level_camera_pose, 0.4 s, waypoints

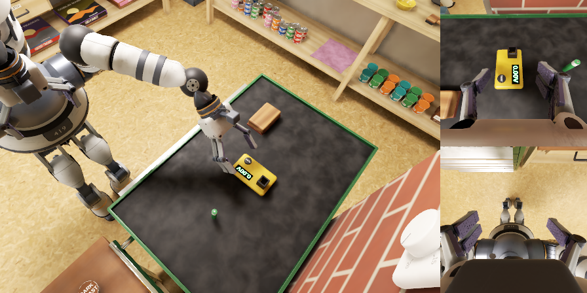R -359 514 357, 0 100 0, -66 0 -75, 120. L 88 641 339, 55 68 -49, -66 0 -75, 88. Camera 720, 4 87 50, 100 -5 0
R410628339500600500434500425120 L522660335555568451434500425088

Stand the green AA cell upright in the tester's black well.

R410629339 L522659334555568451434500425088
